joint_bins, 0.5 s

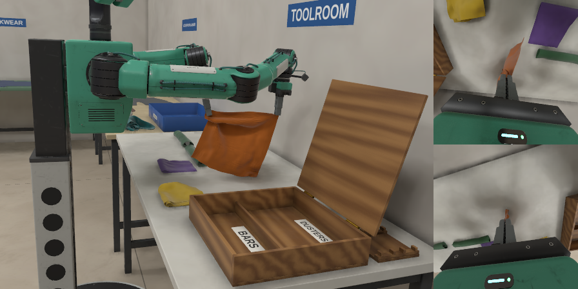R joints 87 9 -73 59 81 -104 -129, 720 -35 1115, -5 0 -100, -3 -100 0, 2. L joints 96 16 -86 120 83 -95 101, 441 -21 1115, 24 -1 -97, 4 100 0, 2. Torso joints 703. Base. Camera 31 -1516 1378, 28 93 -24, 96 -28 4

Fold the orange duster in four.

109 159 125 152 128 146 119 7 117 91 106 99 112 134 138 0 128 128 128 128
